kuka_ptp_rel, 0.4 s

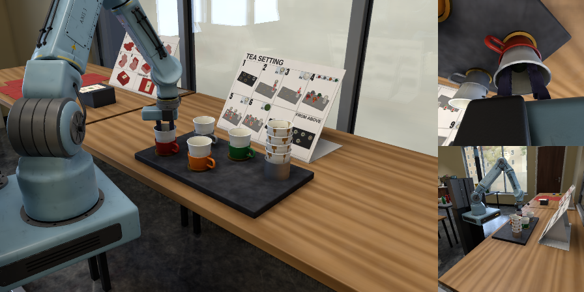R joints -51 41 -29 121 33 33 106, 438 209 59, 0 0 -100, -83 55 0, 25. Torso joints 528. Base. Camera -80 -750 505, 54 74 -41, 80 -59 -1

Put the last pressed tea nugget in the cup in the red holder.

PTP_REL {A1 -0.02, A2 -0.05, A3 0.00, A4 0.06, A5 0.01, A6 -0.03, A7 0.01}
GRIP(34.6)
